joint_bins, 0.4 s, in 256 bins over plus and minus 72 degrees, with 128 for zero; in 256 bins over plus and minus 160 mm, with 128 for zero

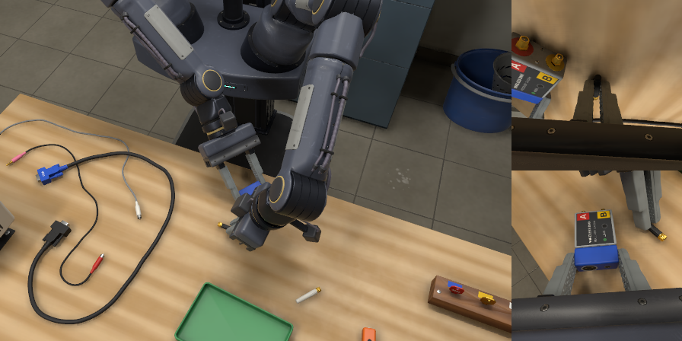R joints -27 60 18 98 43 -20 109, 488 222 820, 49 60 -63, 77 -64 0, 49. L joints 12 50 1 65 9 70 69, 580 225 817, -5 -50 -86, 100 -10 0, 7. Torso joints 419. Camera 960 388 1605, -54 -17 -82, -32 95 1

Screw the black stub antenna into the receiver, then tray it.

128 128 128 128 128 128 128 91 128 128 128 128 128 129 128 1 128
